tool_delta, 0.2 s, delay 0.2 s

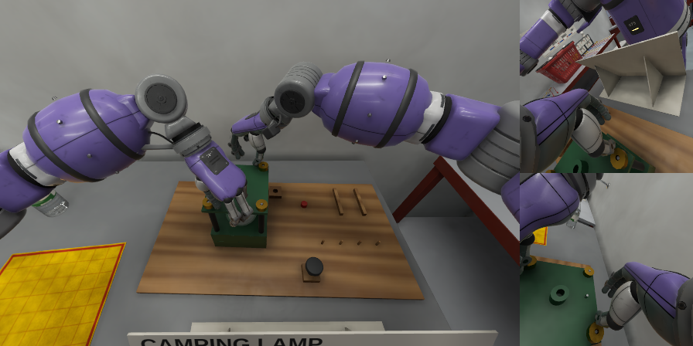R -28 349 380, 0 100 0, -82 0 57, 36, tips 18 24 123, 23 75 125, 6 76 126, -10 40 66. L -70 349 223, 0 100 0, -82 0 58, 36, tips 12 -24 123, 24 -76 125, 6 -75 125, -10 -40 66. Base. Head 0 47. Camera 1288, 0 73 68, 100 0 0

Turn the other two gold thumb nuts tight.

R487483501500500500505t495495501i500500500m500501500r500500500 L515518500500500500504t505504501i500500500m500499500r500500500 B500500500
